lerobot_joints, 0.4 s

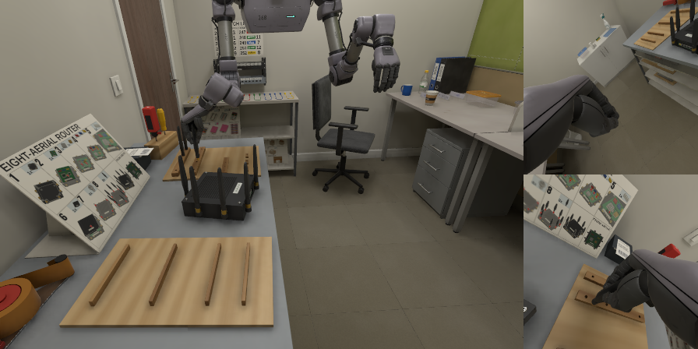R joints 5 0 91 -37 -104 99, 393 -383 1003, 0 -1 -100, -27 -96 1, 5, tips 14 37 124, 21 56 126, 5 57 125, -12 43 55, -28 40 51. L joints 8 12 127 19 -97 -3, 468 281 1167, 1 0 -100, -97 25 -1, 0, tips 14 -39 124, 21 -48 125, 5 -49 125, -11 -51 122, -29 -52 109. Torso joints 676. Base. Camera 1394 -258 1366, -88 11 -47, 14 99 -3
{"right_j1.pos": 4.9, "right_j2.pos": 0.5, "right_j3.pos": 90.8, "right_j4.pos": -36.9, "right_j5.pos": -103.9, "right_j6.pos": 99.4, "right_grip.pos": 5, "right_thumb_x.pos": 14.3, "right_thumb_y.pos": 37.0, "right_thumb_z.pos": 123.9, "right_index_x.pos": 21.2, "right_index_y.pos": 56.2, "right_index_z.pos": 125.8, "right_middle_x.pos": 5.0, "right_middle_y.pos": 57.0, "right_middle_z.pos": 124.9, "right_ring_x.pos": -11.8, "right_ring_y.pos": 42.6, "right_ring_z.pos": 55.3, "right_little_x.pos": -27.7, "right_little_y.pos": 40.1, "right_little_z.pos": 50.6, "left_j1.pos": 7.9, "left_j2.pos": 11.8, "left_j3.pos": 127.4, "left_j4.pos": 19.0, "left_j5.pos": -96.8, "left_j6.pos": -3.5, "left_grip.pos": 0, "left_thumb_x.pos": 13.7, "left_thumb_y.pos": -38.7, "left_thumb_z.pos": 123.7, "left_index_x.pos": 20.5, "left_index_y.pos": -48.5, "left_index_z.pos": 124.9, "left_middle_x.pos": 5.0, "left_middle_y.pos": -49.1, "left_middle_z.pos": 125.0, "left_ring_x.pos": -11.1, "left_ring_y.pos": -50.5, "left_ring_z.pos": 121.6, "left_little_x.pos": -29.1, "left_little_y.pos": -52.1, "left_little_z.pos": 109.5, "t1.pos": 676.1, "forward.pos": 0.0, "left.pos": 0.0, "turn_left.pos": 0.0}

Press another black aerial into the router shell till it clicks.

{"right_j1.pos": 26.0, "right_j2.pos": 0.1, "right_j3.pos": 62.8, "right_j4.pos": -36.3, "right_j5.pos": -99.9, "right_j6.pos": 106.7, "right_grip.pos": 0, "right_thumb_x.pos": 20.0, "right_thumb_y.pos": 72.0, "right_thumb_z.pos": 105.8, "right_index_x.pos": 19.2, "right_index_y.pos": 36.0, "right_index_z.pos": 116.8, "right_middle_x.pos": 5.0, "right_middle_y.pos": 42.5, "right_middle_z.pos": 116.9, "right_ring_x.pos": -11.6, "right_ring_y.pos": 42.2, "right_ring_z.pos": 55.7, "right_little_x.pos": -27.3, "right_little_y.pos": 39.4, "right_little_z.pos": 51.0, "left_j1.pos": 7.9, "left_j2.pos": 11.9, "left_j3.pos": 127.3, "left_j4.pos": 19.3, "left_j5.pos": -96.7, "left_j6.pos": -3.3, "left_grip.pos": 0, "left_thumb_x.pos": 14.6, "left_thumb_y.pos": -41.5, "left_thumb_z.pos": 122.7, "left_index_x.pos": 20.5, "left_index_y.pos": -51.2, "left_index_z.pos": 124.8, "left_middle_x.pos": 5.0, "left_middle_y.pos": -48.5, "left_middle_z.pos": 124.4, "left_ring_x.pos": -11.6, "left_ring_y.pos": -51.2, "left_ring_z.pos": 121.6, "left_little_x.pos": -29.1, "left_little_y.pos": -51.9, "left_little_z.pos": 109.5, "t1.pos": 676.1, "forward.pos": 0.1, "left.pos": 0.0, "turn_left.pos": 0.0}
